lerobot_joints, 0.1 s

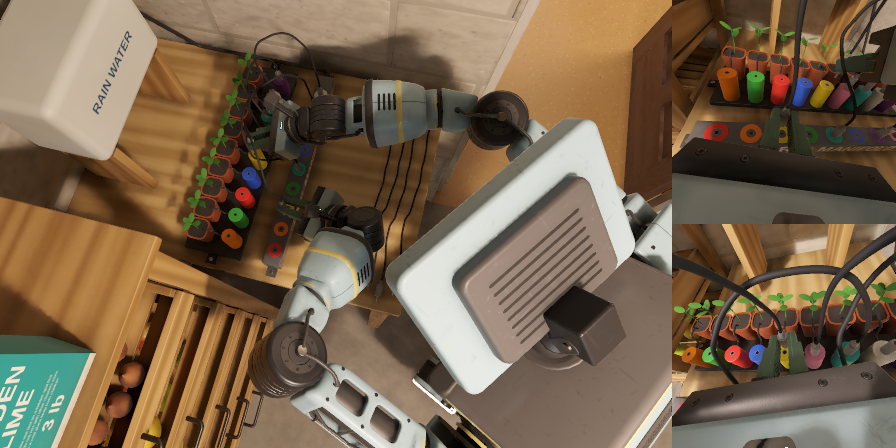R joints 131 6 -109 51 -78 27 8, 785 33 122, 65 51 -57, 62 -78 0, 12. L joints 142 11 -123 102 -138 85 122, 641 89 87, 87 28 -41, 31 -95 -1, 12. Torso joints 352. Base. Camera 320 202 1030, 22 -16 -96, -73 -68 -5
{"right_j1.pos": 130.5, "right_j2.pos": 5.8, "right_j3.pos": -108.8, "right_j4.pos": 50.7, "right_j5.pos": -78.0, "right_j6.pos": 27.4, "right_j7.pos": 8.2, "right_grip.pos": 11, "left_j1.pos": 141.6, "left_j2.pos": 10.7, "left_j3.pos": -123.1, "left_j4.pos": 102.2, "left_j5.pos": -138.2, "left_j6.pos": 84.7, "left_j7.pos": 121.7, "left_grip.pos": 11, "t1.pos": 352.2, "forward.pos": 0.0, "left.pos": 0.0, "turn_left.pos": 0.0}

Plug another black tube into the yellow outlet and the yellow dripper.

{"right_j1.pos": 130.7, "right_j2.pos": 5.9, "right_j3.pos": -109.4, "right_j4.pos": 51.5, "right_j5.pos": -78.5, "right_j6.pos": 26.9, "right_j7.pos": 9.3, "right_grip.pos": 0, "left_j1.pos": 140.9, "left_j2.pos": 10.1, "left_j3.pos": -123.2, "left_j4.pos": 101.7, "left_j5.pos": -138.5, "left_j6.pos": 84.9, "left_j7.pos": 122.0, "left_grip.pos": 0, "t1.pos": 352.2, "forward.pos": 0.0, "left.pos": 0.0, "turn_left.pos": 0.0}
